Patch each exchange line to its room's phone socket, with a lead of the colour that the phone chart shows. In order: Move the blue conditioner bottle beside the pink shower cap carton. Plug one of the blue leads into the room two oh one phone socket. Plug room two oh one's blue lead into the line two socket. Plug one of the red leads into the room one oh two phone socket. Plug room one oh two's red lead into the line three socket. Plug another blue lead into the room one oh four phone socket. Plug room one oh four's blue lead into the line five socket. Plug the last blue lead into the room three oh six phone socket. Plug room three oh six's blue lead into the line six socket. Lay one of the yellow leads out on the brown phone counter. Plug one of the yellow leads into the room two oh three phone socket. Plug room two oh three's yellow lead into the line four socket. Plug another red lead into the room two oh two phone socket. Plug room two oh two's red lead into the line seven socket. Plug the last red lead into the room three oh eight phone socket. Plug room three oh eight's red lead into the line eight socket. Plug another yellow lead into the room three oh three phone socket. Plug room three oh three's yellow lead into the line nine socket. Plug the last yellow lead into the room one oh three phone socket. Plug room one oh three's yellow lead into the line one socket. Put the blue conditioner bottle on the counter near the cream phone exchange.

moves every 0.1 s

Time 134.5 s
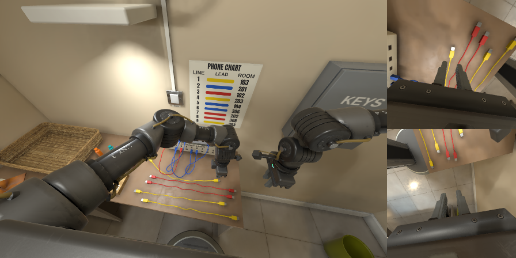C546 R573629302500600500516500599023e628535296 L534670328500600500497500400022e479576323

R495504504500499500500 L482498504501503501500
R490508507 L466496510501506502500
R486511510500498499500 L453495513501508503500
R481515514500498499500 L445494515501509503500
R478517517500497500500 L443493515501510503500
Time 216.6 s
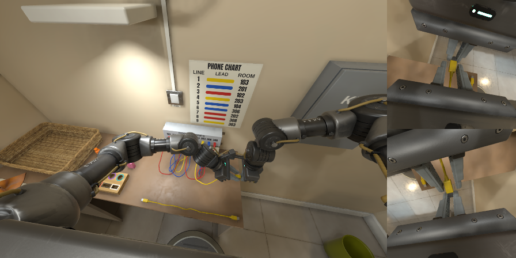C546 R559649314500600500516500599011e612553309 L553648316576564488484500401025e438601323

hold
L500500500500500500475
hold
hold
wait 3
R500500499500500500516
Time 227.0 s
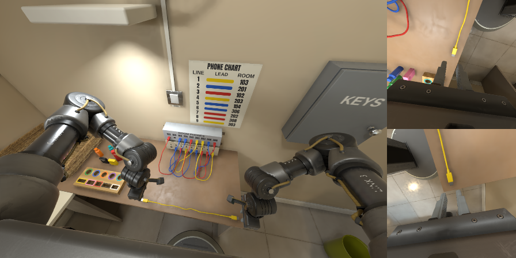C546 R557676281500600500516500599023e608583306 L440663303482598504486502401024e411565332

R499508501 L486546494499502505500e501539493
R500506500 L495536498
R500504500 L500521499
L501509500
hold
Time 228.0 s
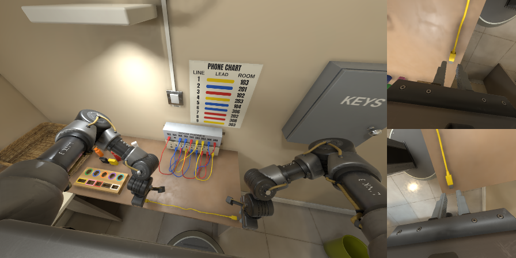C546 R557682281500600500516500599023e609587304 L437682301478597504483500401024e411580328

R500526500 L501526500
R499524500e502515492 L500524500e493521490
R499519500e501510494 L500519500e490521490
R500513500 L500513500
R500508500 L500508500
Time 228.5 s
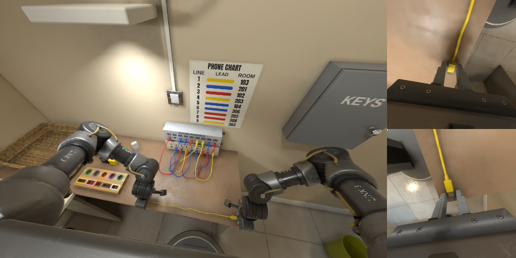C546 R557692281500600500516500599023e610594300 L437691301478597504483500401024e409589324

R500504500
L501501500
R500500500
R500500500499500500478 L500500500500500499476
hold
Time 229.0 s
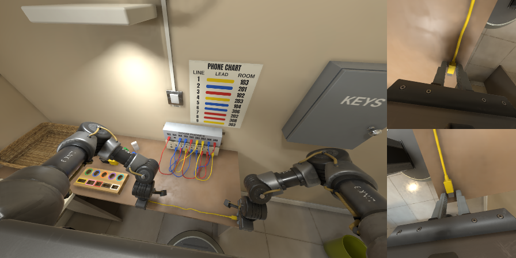C546 R557692281500600500516500599022e610594300 L437692301478598504483500401024e408590324

hold
hold
hold
hold
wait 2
R500492499 L500492499
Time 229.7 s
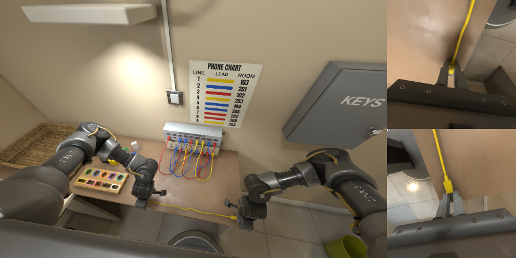C546 R557692281500600499516501599011e610594300 L437692301478598504483500401014e408590324

R500482500 L500483500
R499469502 L501467502500502500500
R497461505 L502457504499504501500
R494460509 L506457511500510501500e512463517
R492467512 L509468518500515501500e518463516
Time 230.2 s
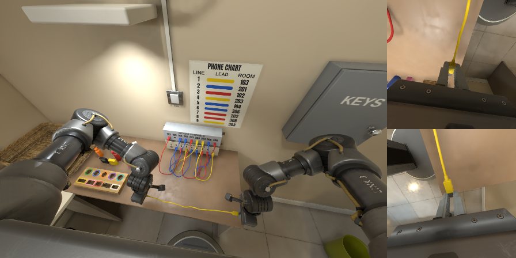C546 R556676284500600500516500599011e608584306 L439675304479598506474500403014e409579328

R491476515500500500500 L512478523500519501500e516469513
R491482516 L513485524499520500500e509477507
R492487515 L513489523500520500500
R491488514 L513489524500520500500
R491490514 L512489523500519500500
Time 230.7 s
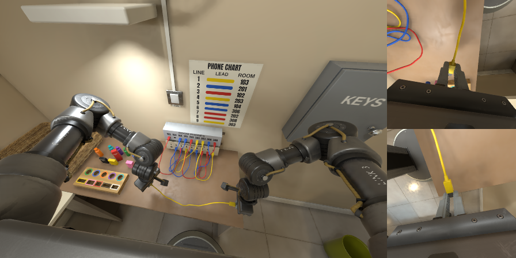C546 R551668291500600500516500599011e604575311 L445667316481597512443499418014e414567332

R491490514e492486507 L512489524500519500500
R491491514 L513489524501520499500
R491491514 L513489524501520499500
R492490514 L513489523500520500500
R492490514 L513489523500520500500
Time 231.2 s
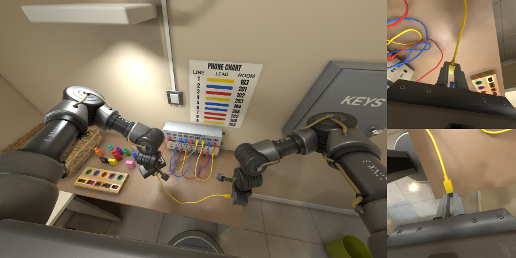C546 R547663298500600500516500599011e600569313 L451662328487597518419500442014e414561333

R492490514 L514488524500520500500
R492491514 L513489523500519500500
R491490514 L513489523500519500500
R491490514 L513489523501520499500
R491490514 L513489523501520499500
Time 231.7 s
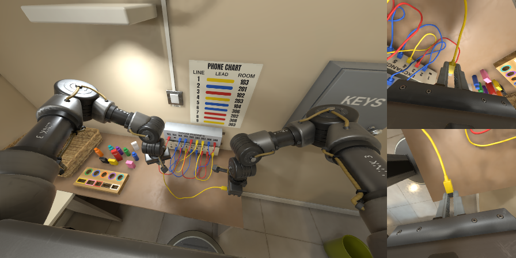C546 R543658305500600500516500599011e597564315 L458657339494597522404500472014e412555333

R492491513 L513489522500520500500
R492490513 L513488523500520500500
R492490514 L514489524500520500500
R492491514 L514493529500519500500
R492491514 L515497537500518500500
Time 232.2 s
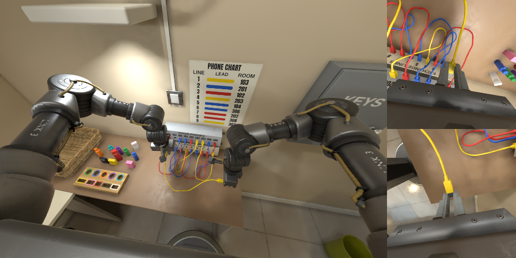C546 R538654312500600500516500599011e594560317 L464652353501598522400500506014e412552333

R492490514 L513506544501513500500
R492490514 L512512545501509500500
R492491513 L509513536
R494493510 L505510524
R496495506 L501505511
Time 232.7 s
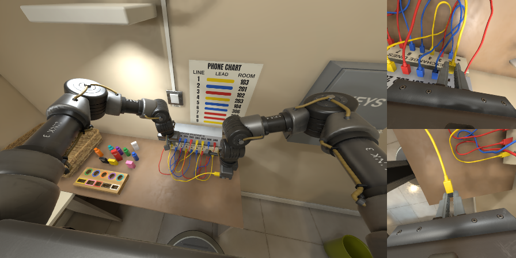C546 R535649318500600500516500599011e590556318 L469657370503597522401500516014e418555334

L500502503
hold
hold
hold
L501500505499500500500
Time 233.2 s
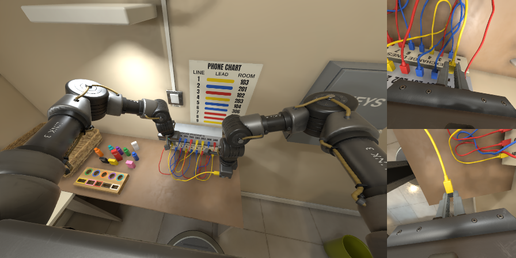C546 R535649318500600500516500599011e590556318 L469657370503597522401500516014e419556334

L502500509
L503500512499500499500
L503501512
L502500513
L502500513
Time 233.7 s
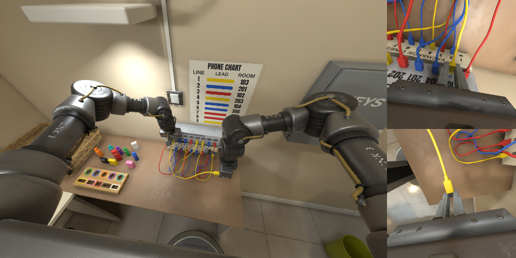C546 R535649318500600500516500599011e590556318 L470657376504598521401501516014e422557335

L502499513
L503500514
L503501515
L503501516
hold
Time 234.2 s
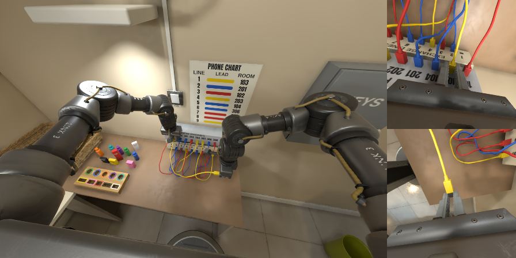C546 R535649319500600500516500599011e590556319 L471657380504598519401500517014e425558337

hold
L501501509
L501501505
L500501501
R500501502 L500501498
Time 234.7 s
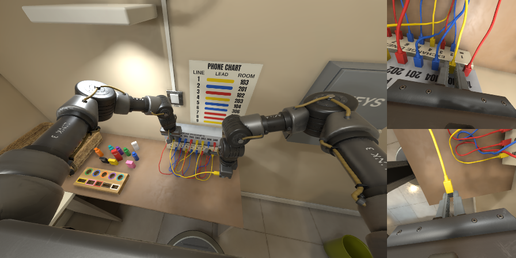C546 R535649318500600500516500599011e590556318 L470657379504598521401500516014e424557335

hold
L501500498
L501500498
L500500498
hold
L500500498500500500511
hold
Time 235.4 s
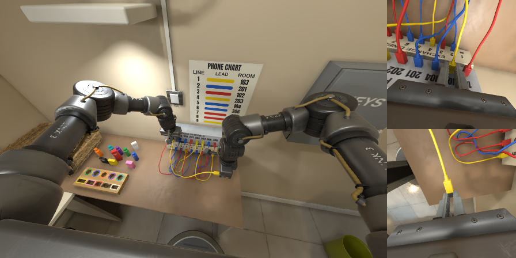C546 R535649318500600500516500599011e590556318 L470657378504598522401501516014e423557335

hold
hold
L500496498e500493500
L500489495
L499477488499499499500
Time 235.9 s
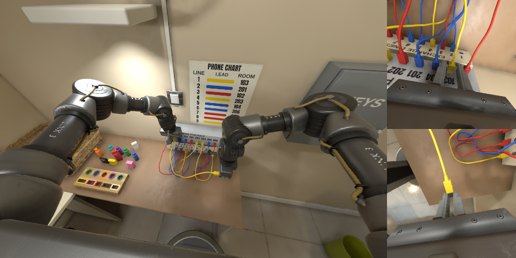C546 R535650318500600500516500599011e590556318 L470656377504598522401500517025e423556335

L497467478496496498500
L498462470494492496500
L501467466491488494500
L508478468489485493500
L516488473488484493500
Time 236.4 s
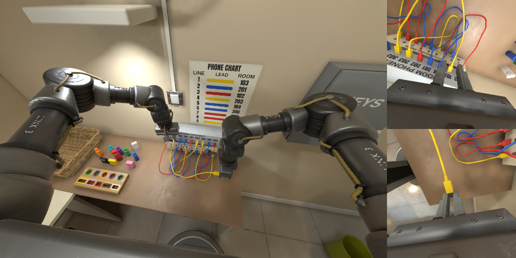C546 R535650318500600500516500599011e590557318 L471641364509599512400509501025e414547333

L522496476488484493500
L524498478488485492500
L524497478489485492500
L524497478489484492500
L523497478489484492500
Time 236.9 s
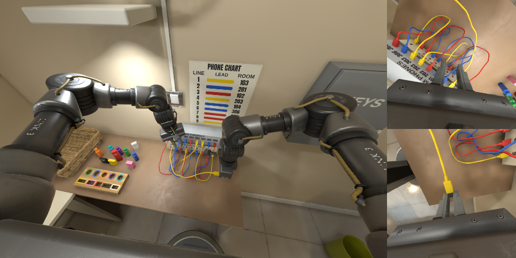C546 R535650318500600500516500599011e590556318 L482639353521598497406519471025e414551333

L523498479488484492500e498509500
L524498479488485492500e498511500
L524497479489485492500
L524496479489485492500
L523497480489484493500
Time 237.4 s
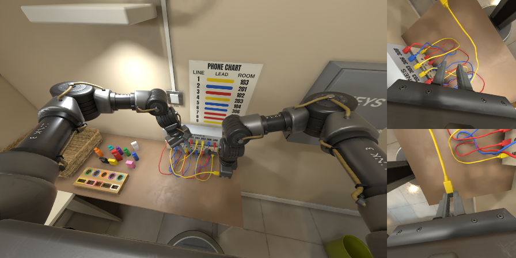C546 R534649318500600500516500599011e590556318 L494637342536592486421523444025e412557333

L524497480489484492500
L524496480489485492500
L523496480489485492500
L523496480489485492500
L524497480489485492500
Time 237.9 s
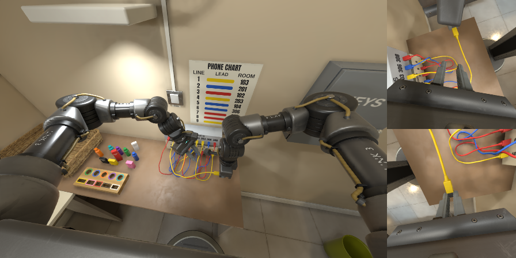C546 R535649318500600500516500599011e590556318 L505636333551584482440520423025e410566331

L524496481489485492500
L523496481489485492500
L523496481489484492500e498519495
L523501482489484492500e500522494
L524508485489485492500e502529492
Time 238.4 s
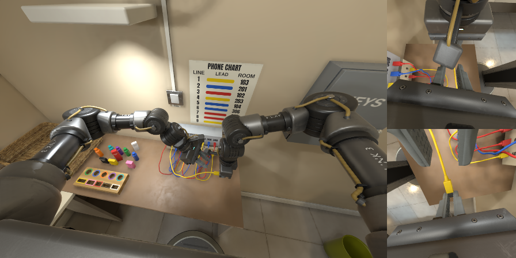C546 R535649318500600500516500599011e590556318 L518634323568572483468509406025e409577329

L523518489490487493500
L520525494493489495500
L516528497495493497500
L513524498498497498500
L509518499
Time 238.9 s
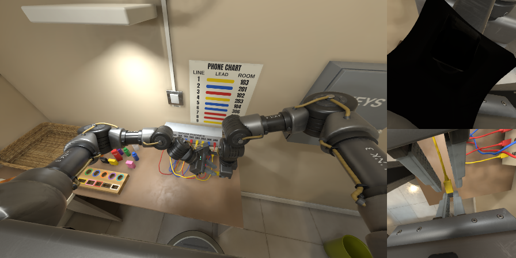C546 R535649318500600500516500599011e590556318 L527645320575564487483499401025e413592324

L506512498
L502506499
hold
L500500500
L500500500500500500475
hold
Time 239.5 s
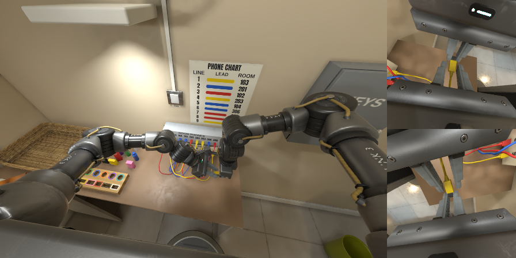C546 R535649318500600500516500599011e590556318 L529649319576564487483499401025e415594324

hold
hold
hold
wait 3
R500500499500500500516
hold
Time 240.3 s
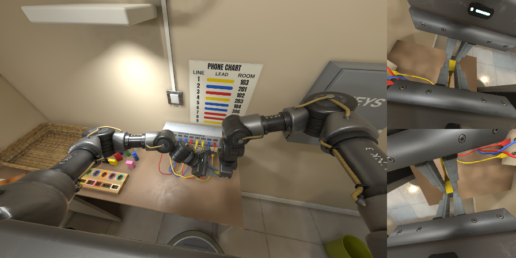C546 R535649318500600500517500599011e590556318 L529649319576564486483499401014e415594324

hold
hold
hold
hold
R503498500e501491500 L496500501500499500500
R508493499e504482499 L488500503
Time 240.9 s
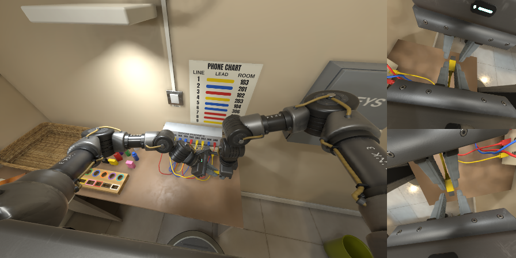C546 R535649318500600500517500599027e590555318 L528649320576564487484499401014e414594324

R515488497e512476497 L477500509500495500500
R521484496 L466499517500490500500
R526484495 L459500525500484500500
R529484495 L458499530500481500500
R527487495 L458501531500480500500e461495482
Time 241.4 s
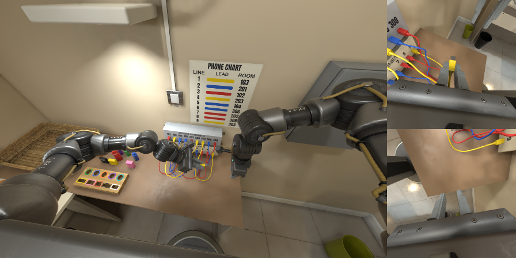C546 R547641316500600500517500599027e600546315 L510648331577564505507499400014e398594318

R522490496 L459500531501480500500
R515493497 L457500531501479500500
L456500531500479500500
L456500531500480500500
L456500532500480500500
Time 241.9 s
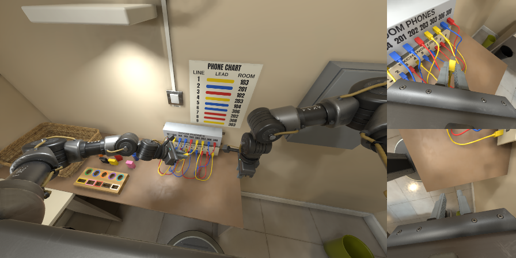C546 R552639315500600500517500599027e606544312 L488649346570564531541500409014e382591308

L457500531500480500500
L457500531500479500500e480493485
L457499530500480500500e482492487
L456499530500480500500e485493488
L456501529501480500500e487495488
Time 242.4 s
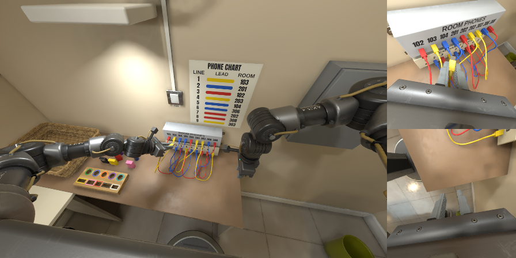C546 R552639315500600500517500599027e606544312 L469648360557564551567499426014e371588300

L456503529501479501500
L464510524500480501500
L475521519500480500500
L487534513500480500500
L495542508500480500500
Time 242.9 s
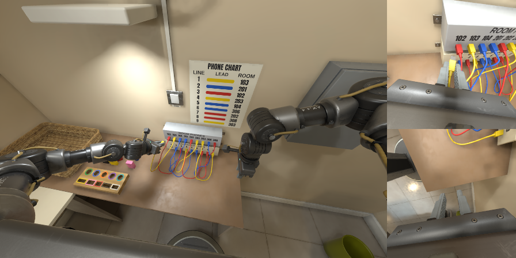C546 R552639315500600500517500599027e606544312 L453658371534564569590500456014e371592297

L502544504500481500500
L506544502500483500500e529535501
L511541501501486501500e531532503
L515536501501490501500
L517530500500492500500
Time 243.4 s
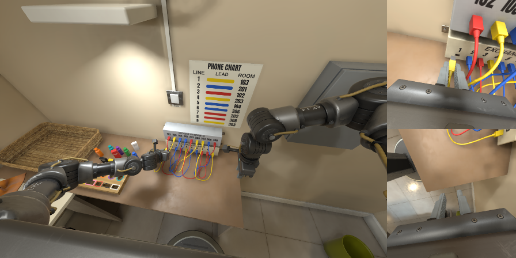C546 R552639315500600500517500599027e606544312 L457678373516564575598500479014e385609297

L515523499500495500500
R500500500 L511515499500497500500
hold
hold
hold
L501500505
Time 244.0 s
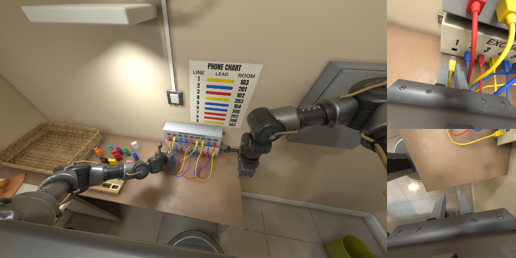C546 R552639315500600500517500599027e606544312 L460684372513564575599500483014e392614298

L502500510501499500500
L503499514
L503499514
L503499513
L503500512
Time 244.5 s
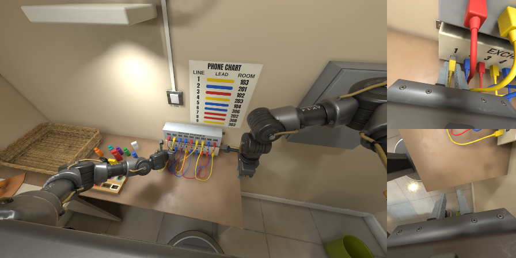C546 R552639315500600500517500599027e606544312 L461684378512564576599500484014e395615300

L502499513
L503499516e507497508
L503499517e507496508
L503499519
hold
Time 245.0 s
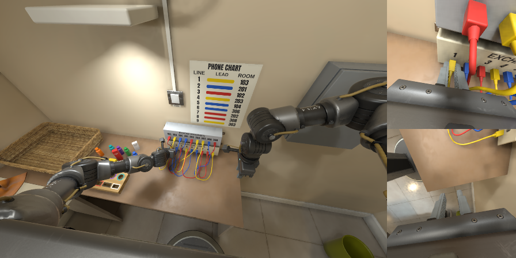C546 R552639316500600500517500599027e606544313 L462684382512564576599501484014e397614303

L502499514501500499500
L501499511
L500499506
L500499502
L500499499
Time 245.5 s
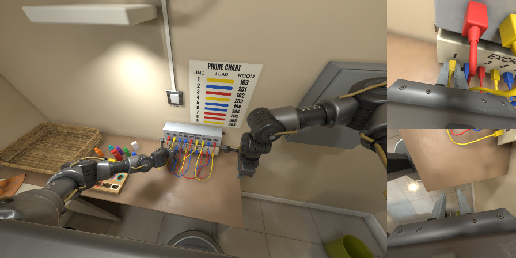C546 R552639316500600500517500599027e606544312 L462684381512564576599501484014e396614302

L500499498
hold
hold
L500499498500500500510
hold
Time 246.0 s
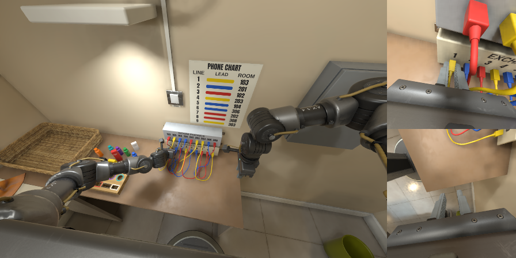C546 R552639315500600500517500599027e606544312 L461684380512564576599500484014e396614300

hold
hold
R500500499500500500496 L500498499
R501500500 L499494495
R502501500 L498487489500501500500
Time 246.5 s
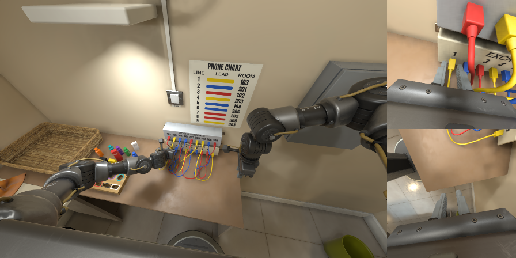C546 R552639315500600500517500599023e606544312 L461682379512563576599500484024e395614300

R502500499 L498473481500506500500e475484497
R502500497 L499461477499512500500
R503500497 L499452479499517500500
R505502496 L501452481499520500500
R506502496 L500452484499521501500e467461500
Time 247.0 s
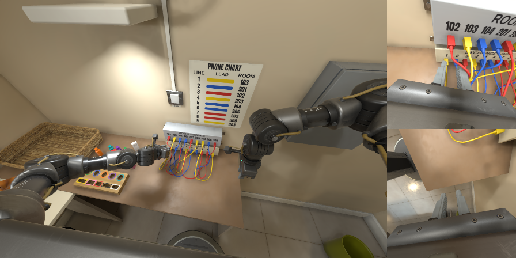C546 R554640314500600500517500599023e608544311 L461662369530564571592500461024e380603298

R507503496 L498458485498521502512e471459502
R508503495 L492467487497521505500
R509503493 L486477488496520507500
R510503493 L481489491495519509500
R511503493 L476498494494517511500
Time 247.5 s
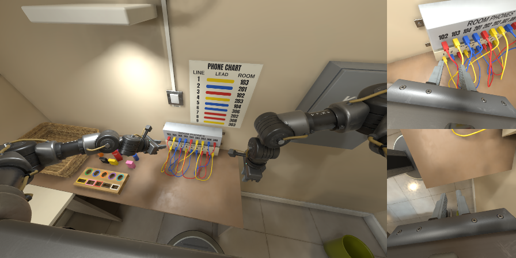C546 R557641312500600500517500599023e612545309 L456650364543571556575506435036e369585299

R512504493 L474504497494516513500
R512504493 L473505498494516513500
R512504493 L473505497494516513500
R511503492 L473504497494516513500
R511503492 L473504497494516513500
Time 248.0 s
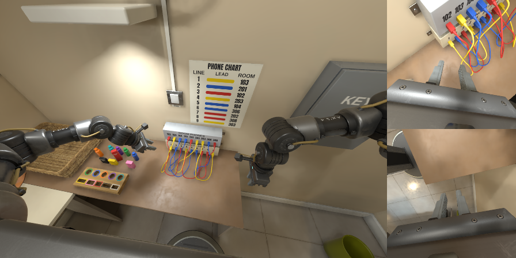C546 R563643308500600500517500599023e617547306 L443652362539584536552512416036e367577301

R512504492e511500493 L473504497494516513500
R512504493 L472504497495516513500
R511504493 L472504497495515513500
R510503493 L473504497494515513500
R509503493 L473503498494516513500e510486514
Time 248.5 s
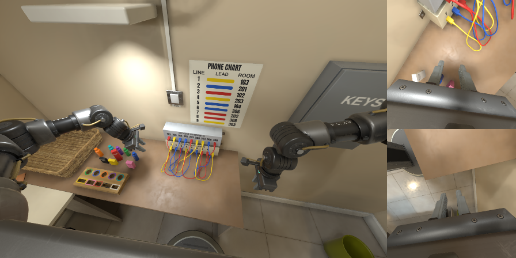C546 R569645304500600500517500599023e623548303 L427654361526595517522511403036e369571305

R509503495 L472503498495516513500
R507503495 L471503498495515513500
R506502496 L471504497494515513500
R505501496 L471506499494515513500
R504501497 L470515506495514512500
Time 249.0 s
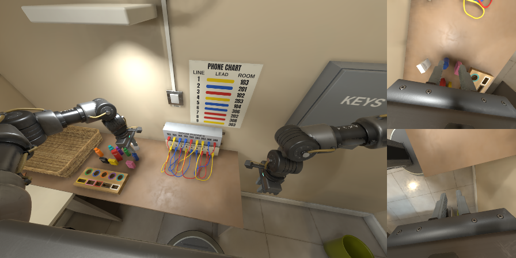C546 R572646302500600500517500599023e626549300 L414656360509599504496505400036e374566311

R503501498 L469525512496512510500
R502501499 L476526514498507506500
R502501500 L486521512
L494512506
hold
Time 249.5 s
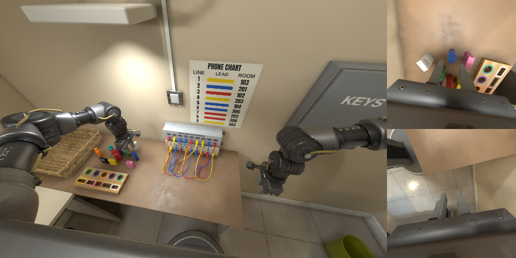C546 R573647302500600500517500599023e627550299 L405666365500600500485500401036e381570315

hold
hold
hold
R500500500 L500507500
L501514500
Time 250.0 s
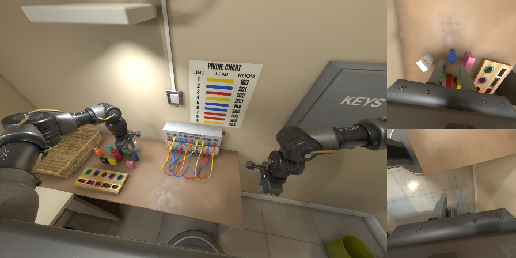C546 R573647302500600500517500599023e627550299 L404667365500600500485500401036e381571315

L501521499500501501500
L501522500
L501519499
L500513500
L500506500
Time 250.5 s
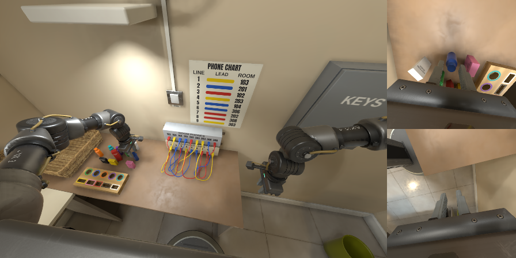C546 R573647302500600500517500599023e627550299 L405676365499600500484500401036e384576316

L500502500
hold
L501500500500500500497
L500500500500500500496
hold
L500499500500500500497
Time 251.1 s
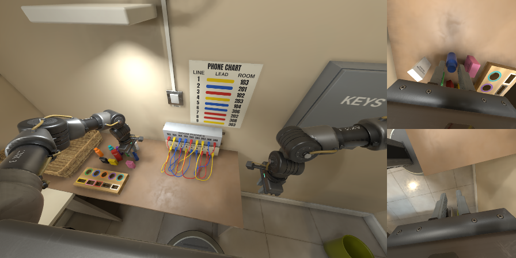C546 R573647302500600500517500599023e627550299 L405677365499600500484500401032e384577316

hold
L500500500500500500497
L500500500
L500500500500500500497
hold
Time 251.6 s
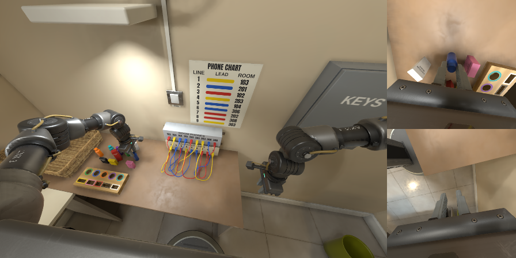C546 R573647302500600500517500599023e627550299 L405677365499600500484500401023e384577316

L500500499500500500497
hold
L500500500500500500497
hold
hold
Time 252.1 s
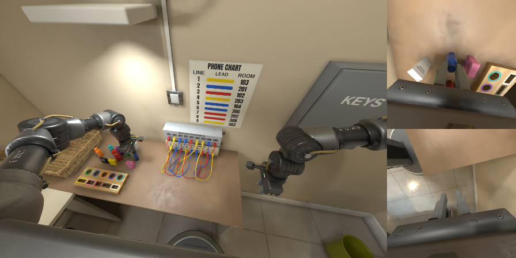C546 R573647302500600500517500599023e627550299 L405677365499600500484500401018e384577316

hold
hold
L503491499
L507482498500499499500
L515472495
L524469491
